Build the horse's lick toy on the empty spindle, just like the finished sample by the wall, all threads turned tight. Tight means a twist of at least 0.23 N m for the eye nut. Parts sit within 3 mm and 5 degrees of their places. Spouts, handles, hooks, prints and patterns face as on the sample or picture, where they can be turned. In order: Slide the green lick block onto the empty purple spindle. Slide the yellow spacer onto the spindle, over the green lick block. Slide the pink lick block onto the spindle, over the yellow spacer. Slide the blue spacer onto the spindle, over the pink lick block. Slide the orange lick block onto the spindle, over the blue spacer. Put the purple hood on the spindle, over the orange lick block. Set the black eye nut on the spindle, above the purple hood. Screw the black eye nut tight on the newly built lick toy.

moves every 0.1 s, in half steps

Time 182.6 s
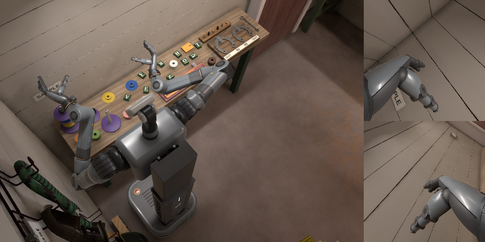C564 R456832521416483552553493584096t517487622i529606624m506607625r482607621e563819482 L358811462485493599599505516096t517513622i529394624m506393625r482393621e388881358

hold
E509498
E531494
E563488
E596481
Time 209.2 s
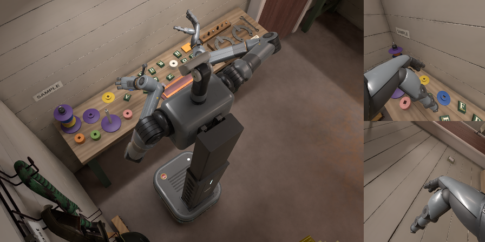C564 R508802548418483555556493582096t517487622i529606623m506607625r482607621e617790502 L436859490494581559599498513096t517513622i529394623m506393625r482393621e453859387

B500500573
B500500570
B500500566
B500500563
B500500559
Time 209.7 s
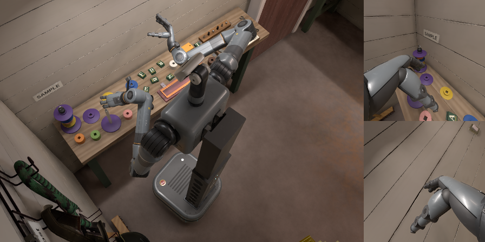C564 R473802537407483532534493594096t517487622i529606623m506607625r482607621e589790521 L417859463479581555593498538096t517513622i529394623m506393625r482393621e460859368

B500500555
B500500551
B500500547
R503500501 B500500542
B500500537
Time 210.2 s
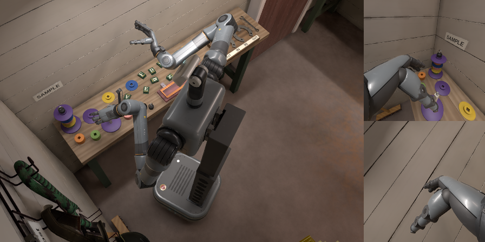C564 R452802526403483517518493598096t517487622i529606623m506607625r482607621e566790530 L409859444471581551585498552096t517513622i529394623m506393625r482393621e468859355

L501500502 B500500533
B500500529
B500500523
B500500518
R503500501 L501498502 B500500513
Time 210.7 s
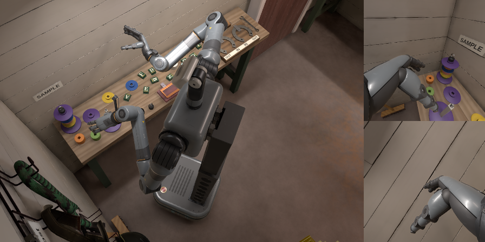C564 R439802517402483506508493599096t517487622i529606623m506607625r482607621e553790533 L406859431465581548579498561096t517513622i529394623m506393625r482393621e473859349

B500500508
hold
hold
L500500500500502500500
hold
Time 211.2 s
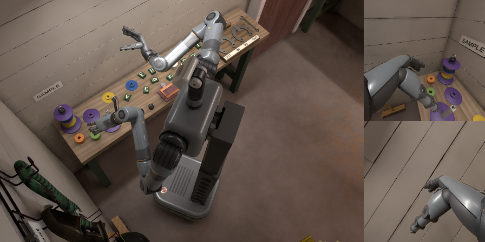C564 R439802516402483505507493600096t517487622i529606623m506607625r482607621e552789533 L405859430465581548579498561096t517513622i529394623m506393625r482393621e474859348

hold
hold
Lr500502500
Lr502520501
Lr504551488
Lr505562459
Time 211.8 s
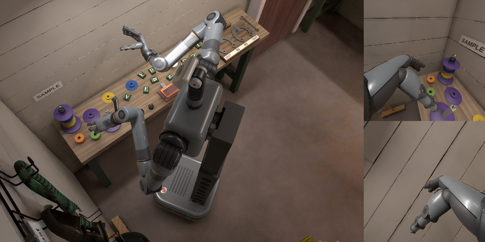C564 R439802516402483505507493600096t517487622i529606623m506607625r482607621e552789533 L406859430465581548579498561096t517513622i529394623m506393625r485430617e474859348

Lr503544450
hold
hold
Lr500501494
L497504499t500498501i500502501m500503500r500499495
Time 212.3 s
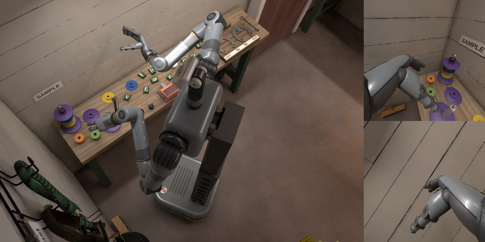C564 R439802516402483505507493600096t517487622i529606623m506607625r482607621e552789533 L406859430465581548579498561096t517513622i529394623m506393625r487461571e474859348

R499500498 L491520499500508500500t500492502i499508501m500508500
L481544501500516500500t500489502i499511501m500512500
L468570502499526503500i499512500m500512500
L460590502499534503500t500495500i500504500m500505500e491482443
L456602503498538501500t500497500i500504500m500505500e483478444
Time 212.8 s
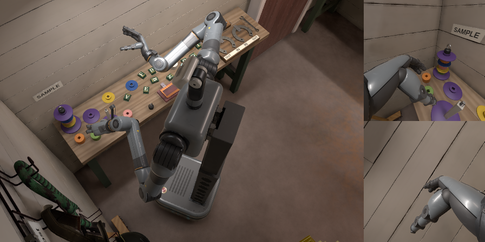C564 R439802516402483505507493600096t517487622i529606623m506607625r482607621e552790533 L398876431476581553590499543078t517501624i528407625m506407625r487459567e474857339

L456606503500538500500t500497500e478478457
L456604503501538502500t500496500e474480469
L458598504501536502500t500493500i500503500m500503500r500500499e471482482
L467576503501528502500t499500500i500501500m500501500r500501500
R501500502 L476556504500522500500t500497500i500502500m500502500
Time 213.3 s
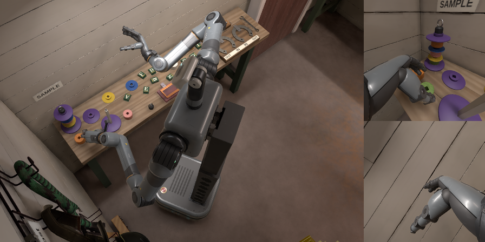C564 R438802516402483505507493600096t517487622i529606623m506607625r482607621e552790533 L388900431492581558599500514069t517497624i527411625m506411625r487460567e467852332

L488528503t500501500i500499500m500499500
hold
Lr500499500
hold
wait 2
L500502500
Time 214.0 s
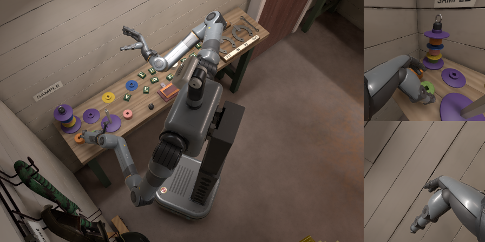C564 R439802516402483505507493600096t517487622i529606623m506607625r482607621e552790533 L387902431494581558599500511070t517496624i528410625m506410625r487459567e465852333

L500502500
hold
L499500498
hold
hold
L501514502498496501500
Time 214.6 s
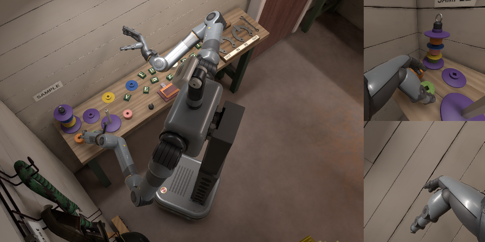C564 R439802516402483505507493600096t517487622i529606623m506607625r482607621e552790533 L387903431494581558599500511070t517496624i528410625m506410625r487459567e465852333

L499530503499490503500
L500536504501488502500
L500536504500490500500
L499532503500494500500
L500526500
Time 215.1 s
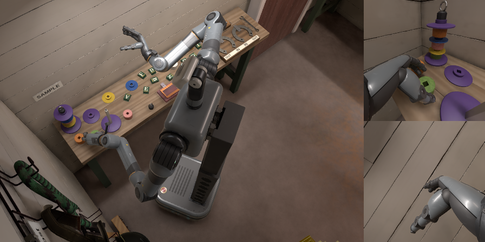C564 R439802516402483505507493600096t517487622i529606623m506607625r482607621e552790533 L387912432489581557598500519070t517496624i528410625m506410625r487459567e470856339

L500524500e500502506
L500520500
L500514500
hold
L500500500
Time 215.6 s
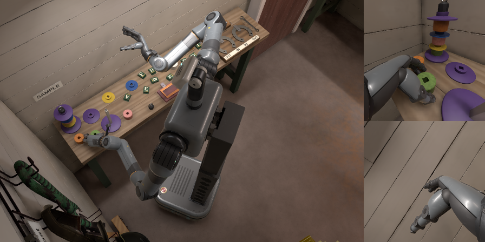C564 R439802516402483505507493600096t517487622i529606623m506607625r482607621e552790533 L387916432489581557598500519070t517496624i528410625m506410625r487459567e470856341

Lt500499500i500503500m500503500
Lt500493500i499508500m500508500
Lt500490500i499512500m500512500
Lt500490500i499512500m500512500
Lt500491500i500505500m500505500
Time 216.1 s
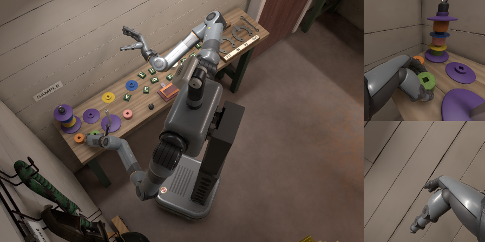C564 R439802516402483505507493600096t517487622i529606623m506607625r482607621e552790533 L387916432489581557598500519052t517489624i526421625m506420625r487459567e470856341

Lt500502500i500501500m500500499
Lt500493499i500503499m500503499r500500498
Lt501485498i499508499m500508498r500500497
Lt501479497i499510499m500510498
Lr500500497
Lt502478497i499512499m500512498r500500497
Li499512498r500500497
Lr500500497
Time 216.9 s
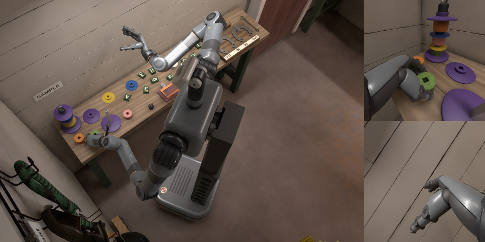C564 R439802516402483505507493600096t517487622i529606623m506607625r482607621e552790533 L387916432489581557598500519048t516488624i526423625m506423624r487459561e470856341

L500496500r500500497
L500476500500496500500
L502450499500490500500r500499497
L505420502500486500500e501498491
L512398508500482500500e500500496
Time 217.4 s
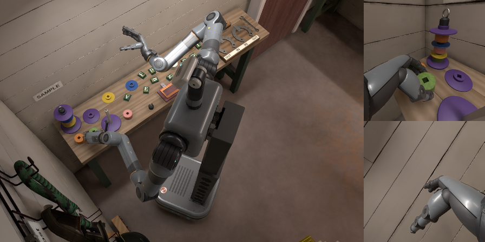C564 R438802516402483505507493600096t517487622i529606623m506607625r482607621e552790533 L387904432484581556596500527048t516488624i526423625m506423625r487458557e471856339

L518388517500480500500r500499499e502504510
L522386521500480500500e502506525
L525388524500480500500e498508538
L526390526500478500500e494508548
L532394530500476500500e492508564
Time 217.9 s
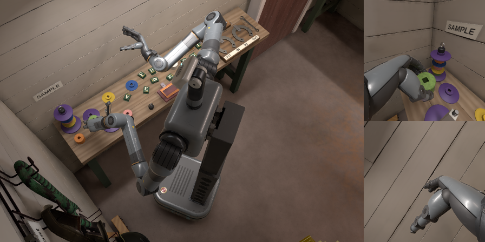C564 R438802516402483505507493600096t517487622i529606623m506607625r482607621e552790533 L393875439474581552589500545048t516488624i526423625m506423625r486458556e471858347

L540400540500474500500e492506579
L554428553500472500500e482500583
L564456565500472500500e479492580
L556488557500480500500e493494566
L539508542501488502500e508498544
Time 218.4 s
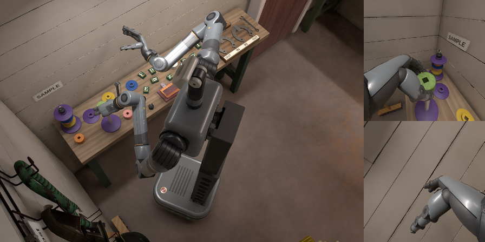C564 R439802517402483505507493600096t517487622i529606623m506607625r482607621e552790533 L407863452463582545577501563048t516488624i526423625m506423625r486458556e468858366

L521512519500494500500e507500521
R500498496 Le503500507
hold
hold
L496510502499502498500
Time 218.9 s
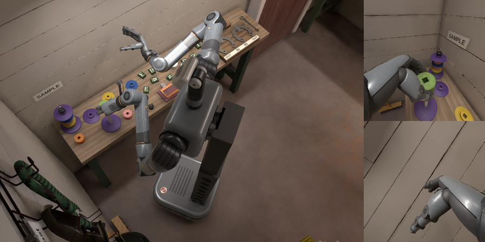C564 R438802516402483505507493600096t517487622i529606623m506607625r482607621e552790533 L408864454462581544576500565048t516488624i526423625m506423625r486458556e469858369

L494522500497502497500
L496526500497502497500
L498522501499502498500
L500522500
L502522499
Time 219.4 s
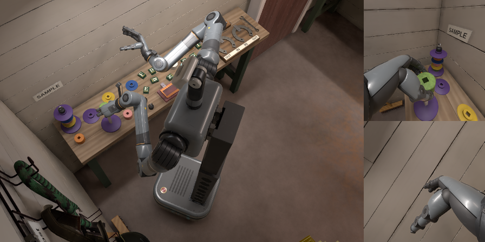C564 R438802516402483505507493600096t517487622i529606623m506607625r482607621e552790533 L407871454465583543577500564048t516488624i526423625m506423625r486458556e469858368

L502522499
L502520499
hold
L499502498
hold
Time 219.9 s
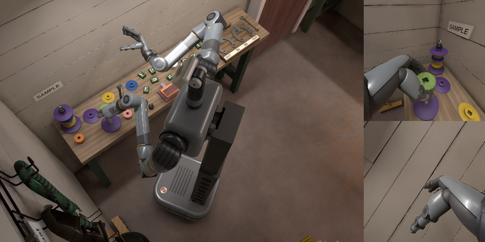C564 R439802516402483505507493600096t517487622i529606623m506607625r482607621e552790533 L407875454465583543577500564048t517488624i526423625m506423625r486458556e470859367

hold
L500518500500496500500
L500540500500490500500e503500503
L500558500500486500500e505500507
L501562502500486500500
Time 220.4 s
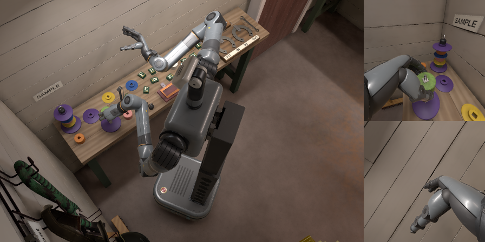C564 R439802516402483505507493600096t517487622i529606623m506607625r482607621e552790533 L407885454461583540572500569048t516488624i526423625m506423625r486458556e471859368

L503566501500486500500t504477496
L502566499500488500500
L500568500500496500500
L500570500500506500500
L499568498502512499500e494502485
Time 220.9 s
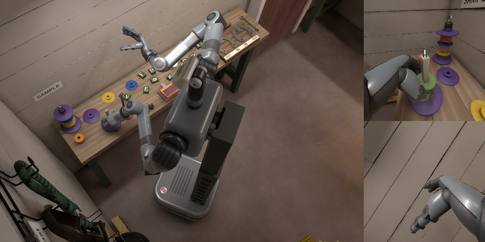C564 R439802516402483505507493600096t517487622i529606623m506607625r482607621e552790533 L407903454460583539570500572048t518488624i526423625m506423625r486458556e474859370

L499562498502512499500
L500544500500508500500
L502528499
L501510502
Lt501477496
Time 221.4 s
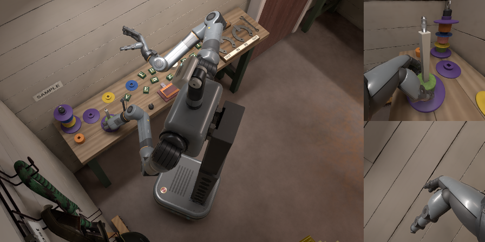C564 R439802516402483505507493600096t517487622i529606623m506607625r482607621e552790533 L407912454462583541573500568048t518488624i526423625m506423625r486458556e473859369

L502500499
hold
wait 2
L500500500t501489499i500505499m500505499
Lt501500500i500501500m500501500
Lt500501500i500499500m500499500
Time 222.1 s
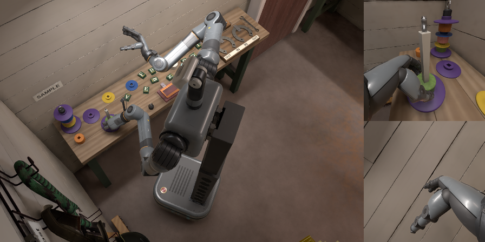C564 R439802516402483505507493600096t517487622i529606623m506607625r482607621e552790533 L407912454462583541573500568051t517490624i526422625m506422625r486458556e473859369

Lt500501500i500498500m500498500
Lt500501500i500498500m500498500
Lt500502500i500497500m500497500
Lt500507500i501491500m500491500r500501504
Lt500506500i501491500m500491500r500502506
L499500498t500503500r500502508
hold
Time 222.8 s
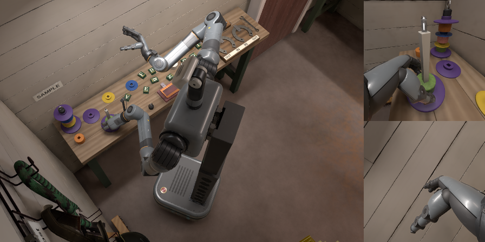C564 R439802516402483505507493600096t517487622i529606623m506607625r482607621e552790533 L407912454462583541573500568067t517496624i527412625m506412625r487459561e473859369

Lr500500504
L500498500
hold
Lr500500501
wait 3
R500502500496500502500
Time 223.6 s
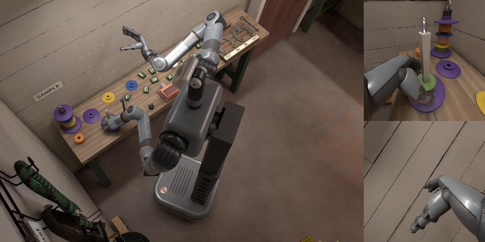C564 R439802516402483505507493600096t517487622i529606623m506607625r482607621e552790533 L407912454462583541573500568068t517496624i527411625m506411625r487460567e473859369

R498504501493498503500
R498508501487496505500
R498512501480496508500
R499516503474494511500
R498518505469494515500
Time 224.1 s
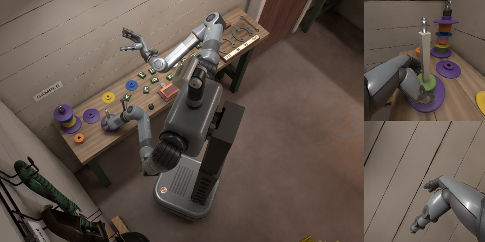C564 R438805516403477505503508600096t517487622i529606623m506607625r482607621e552792533 L407912454462583541573500568068t517496624i527411625m506411625r487460567e473859369

R499522507462494518500
R498526505456494518500
R499532507450494521500
R499536507446496522500
R499540509441498524500
